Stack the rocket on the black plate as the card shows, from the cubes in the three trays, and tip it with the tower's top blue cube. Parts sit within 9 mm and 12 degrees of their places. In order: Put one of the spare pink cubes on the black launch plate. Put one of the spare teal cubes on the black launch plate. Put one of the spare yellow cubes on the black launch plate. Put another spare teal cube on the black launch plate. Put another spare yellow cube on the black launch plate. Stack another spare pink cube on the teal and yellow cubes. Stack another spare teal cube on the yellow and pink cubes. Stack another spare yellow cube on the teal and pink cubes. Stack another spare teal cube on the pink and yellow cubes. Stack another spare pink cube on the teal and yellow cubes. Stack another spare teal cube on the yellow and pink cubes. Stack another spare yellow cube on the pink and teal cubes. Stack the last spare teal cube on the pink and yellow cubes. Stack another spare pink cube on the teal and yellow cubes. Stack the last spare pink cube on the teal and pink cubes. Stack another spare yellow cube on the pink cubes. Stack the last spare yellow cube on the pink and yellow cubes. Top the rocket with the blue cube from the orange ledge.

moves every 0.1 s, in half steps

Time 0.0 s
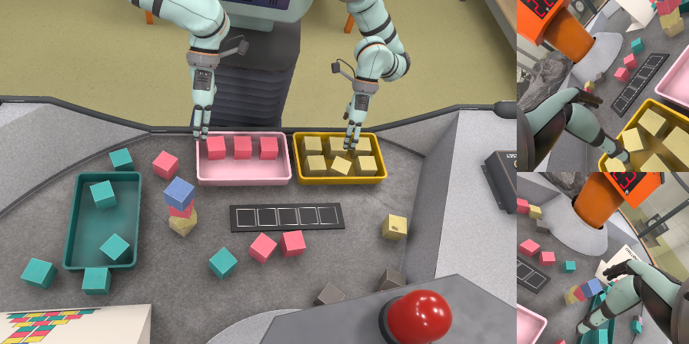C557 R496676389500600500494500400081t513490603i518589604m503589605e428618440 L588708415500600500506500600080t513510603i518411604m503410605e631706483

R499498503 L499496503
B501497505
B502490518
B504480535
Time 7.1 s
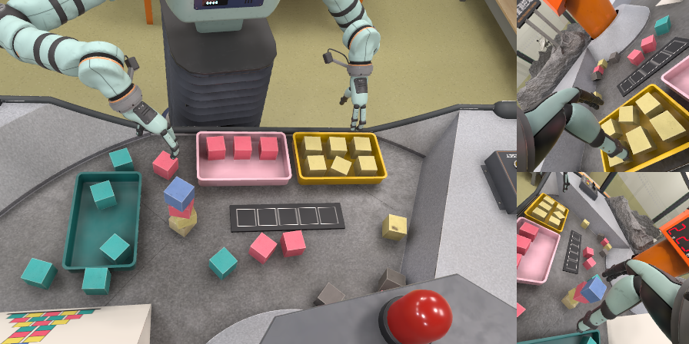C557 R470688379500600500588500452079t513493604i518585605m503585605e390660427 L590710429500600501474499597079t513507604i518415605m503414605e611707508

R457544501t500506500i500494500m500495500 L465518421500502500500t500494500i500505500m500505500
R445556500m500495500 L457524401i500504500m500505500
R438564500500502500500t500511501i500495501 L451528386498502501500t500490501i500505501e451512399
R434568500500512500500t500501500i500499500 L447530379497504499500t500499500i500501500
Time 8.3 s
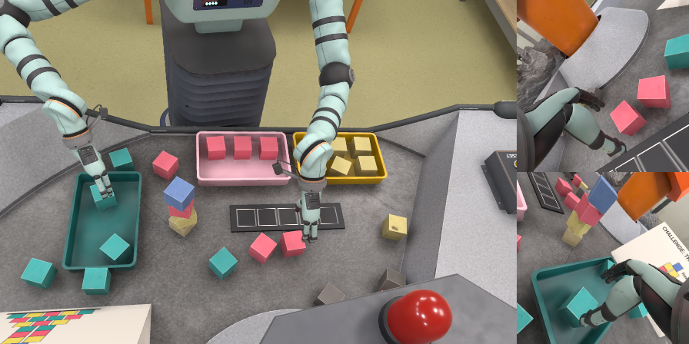C557 R433733378501600500549500413068t513499605i518580606m503580605e377674455 L559734356500600502479498598068t513501605i518421605m503420605e580695450

R487534501500514500500 L483532461
R495518503499508503500 L493518483
hold
L501498502
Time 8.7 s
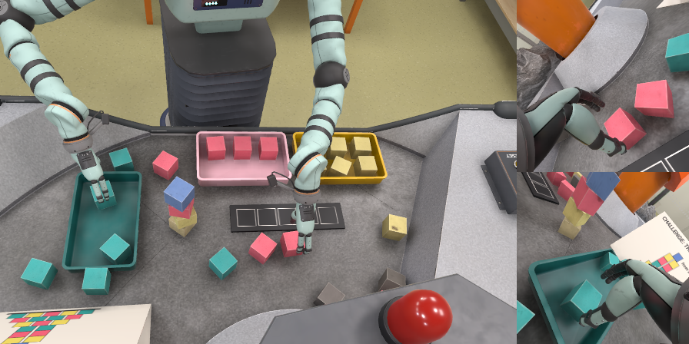C557 R432737378500600500545500411068t513499605i518580606m503580605e377678457 L557738352500600500479500598068t513501605i518421605m503420605e575692446

hold
hold
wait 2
L502494504
R504494503 L503492505
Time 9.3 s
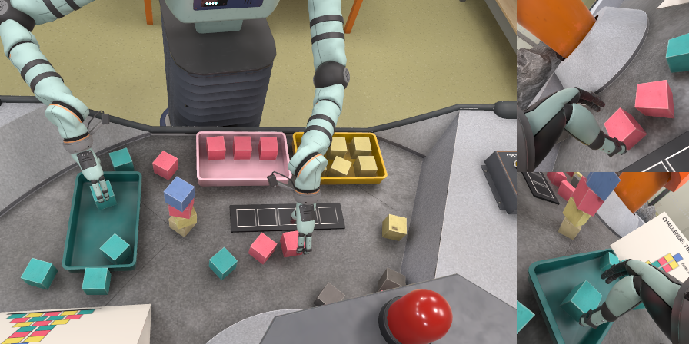C557 R432737378500600500545500411068t513499605i518580606m503580605e377678457 L557737352500600500479500598068t513501605i518421605m503420605e575692446

hold
R501496502
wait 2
R501494502 L500494504
Re498504496 Le504508498
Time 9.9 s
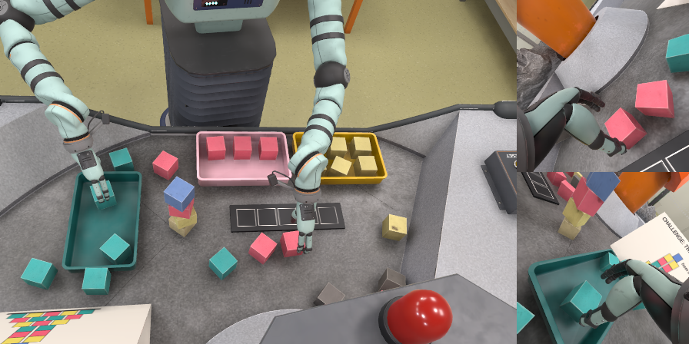C557 R432737378500600500545500411068t513499605i518580606m503580605e377678456 L558737352500600500479500598068t513501605i518421605m503420605e576692446

Re495504496 L502494504e509520495
R501494502e492504493 Le511532491
R501492502499500498500e491502491 Le512540489
R501494502e490502490 Le512546489
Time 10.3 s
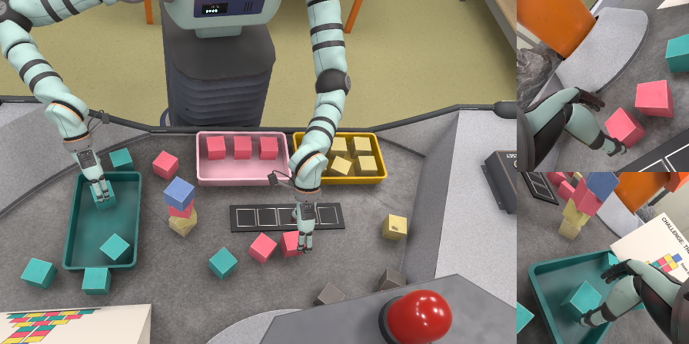C557 R432736378500600500545500411068t513499605i518580606m503580605e376678456 L558737352500600500479500598068t513501605i518421605m503420605e578699445

R501496502e491502489 Le511544487
Re494502489 L501496502e508540486
R501496502e497502490 Le504534486
R501498502e498502492 L499498503e501526490
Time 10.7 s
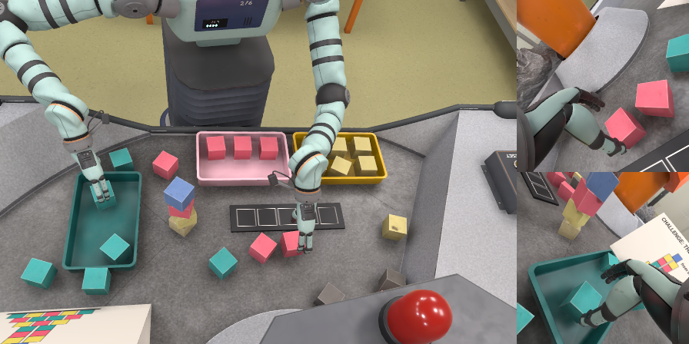C557 R432737378501600500545500411068t513499605i518580606m503580605e374679454 L558737352500600500479500598068t513501605i518421605m503420605e581709443

Re501502493 L499498503e501512493
hold
R500496504 L502496504
hold
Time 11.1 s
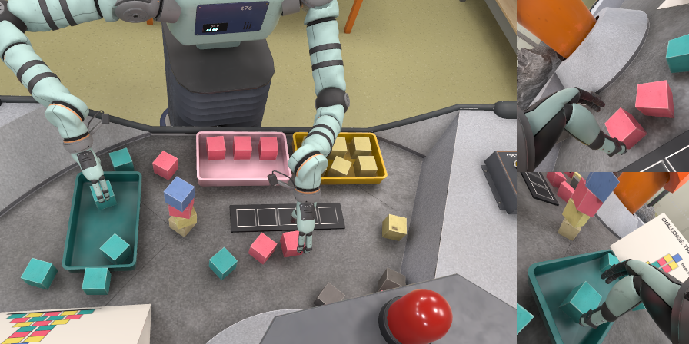C557 R432736378501600500545499411068t513499605i518580606m503580605e374678454 L558737352500600500479500598068t513501605i518421605m503420605e581710442

hold
hold
L501520502
L500540500500498500500
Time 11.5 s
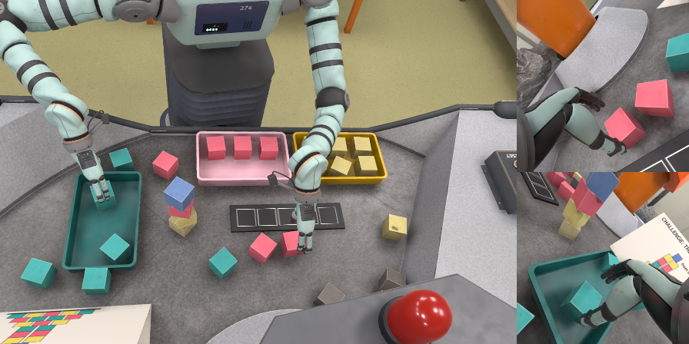C557 R432737378501600500545499411068t513499605i518580606m503580605e374678454 L558739352500600500479500598068t513501605i518421605m503420605e581711442

L501546502
L501544502t500497500i500502500m500503500
L501532502t500495500i500504500m500505500
L502514504t500493500i500507500m500507500
